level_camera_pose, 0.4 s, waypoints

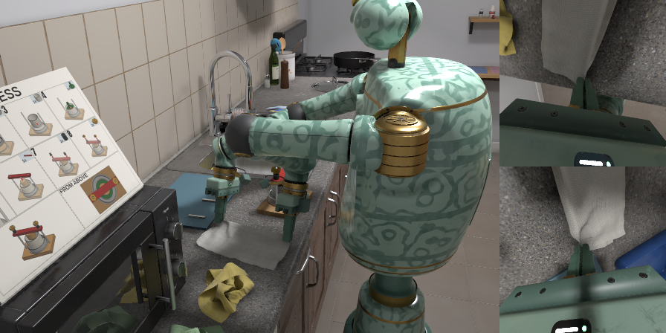R -114 689 1242, -15 95 -27, -49 -31 -82, 2. L 77 689 1128, -17 95 -27, 47 31 83, 2. Base. Camera 726, -1 39 92, 100 4 0
R471672561485595473451469418002 L519672532483595473547531583002 B500500500

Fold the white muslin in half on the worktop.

R474676565486596476451472417000 L522677536485596476547528584000
